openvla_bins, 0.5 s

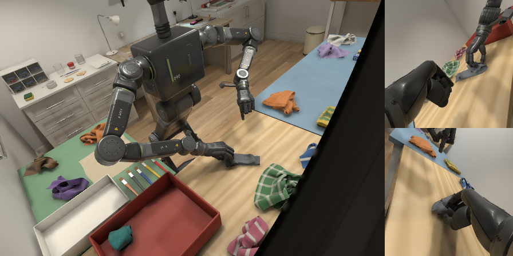R 152 138 1045, 47 63 62, 86 -48 -17, 18, tips 16 35 122, 21 65 124, 4 70 124, -13 68 122, -28 70 109. L 251 -51 1089, 13 98 17, 11 -19 98, 0, tips 21 -44 80, 18 -48 125, 6 -44 74, -10 -40 66, -22 -38 60. Base. Camera 1619, -17 -75 -64

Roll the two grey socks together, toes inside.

130 126 127 131 138 114 0 128 132 128 128 125 128 128 125 128 128 124 128 128 125 128 128 128 128 128 128 128 0 128 128 128 128 128 128 128 128 128 128 128 128 128 128 128 128 128 128
